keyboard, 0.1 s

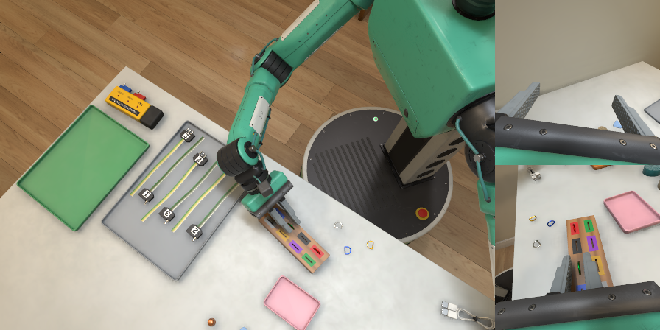R 54 941 219, 57 57 -59, -72 0 -69, 18. L 182 600 -156, -88 30 -38, -36 12 93, 110. Camera 985, -5 93 37, 100 5 0

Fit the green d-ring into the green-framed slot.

R> a1 f2
